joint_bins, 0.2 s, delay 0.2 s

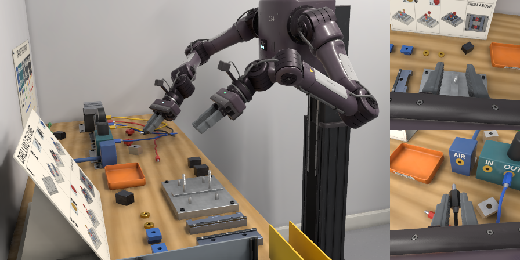R joints 60 36 -86 102 -18 -44 -92, 590 0 952, 72 33 -61, 42 -91 0, 15. L joints -11 38 34 119 -63 -36 -112, 521 420 1058, 82 0 -58, 0 -100 0, 34. Torso joints 788. Base. Camera 826 1514 1358, -25 -93 -26, -96 27 -4

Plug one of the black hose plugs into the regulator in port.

124 114 132 108 131 110 138 1 128 128 128 128 128 128 128 80 128 128 128 128
